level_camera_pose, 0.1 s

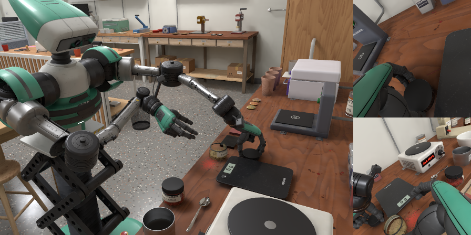R 33 435 897, 84 54 6, 6 1 -100, 85, tips 15 -3 124, 24 97 125, 6 96 125, -10 40 66, -22 39 59. L 251 547 898, 0 100 0, -98 0 -21, 54, tips 16 -10 124, 25 -81 126, 6 -77 125, -10 -43 56, -22 -42 51. Camera 564, -2 40 92, 100 5 0
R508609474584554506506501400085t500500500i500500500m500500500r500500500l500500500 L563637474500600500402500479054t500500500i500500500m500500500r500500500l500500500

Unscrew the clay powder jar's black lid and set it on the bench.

Rr500501499 L563638475500600500402500479039t504461490i497525495m501515496
